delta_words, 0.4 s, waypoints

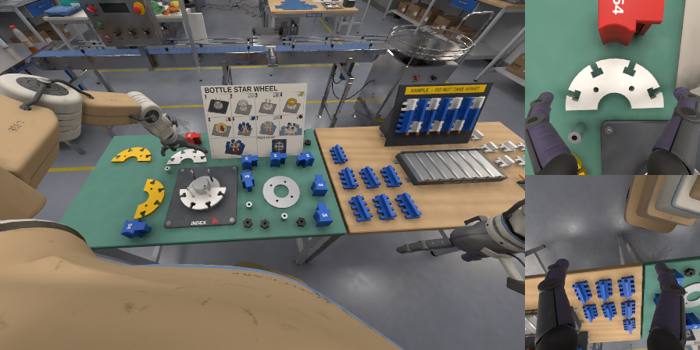R 413 449 90, 0 100 0, -99 0 12, 126, tips 0 -74 146, 0 74 147. L -347 587 534, -2 95 31, 100 0 9, 126, tips 0 93 133, 0 -93 134. Base. Head 17 54. Camera 621, 0 82 58, 100 0 0

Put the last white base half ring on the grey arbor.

R right 0i500500500 L right 2 down 23 tipaway 0t500498502i500503502 B500500500
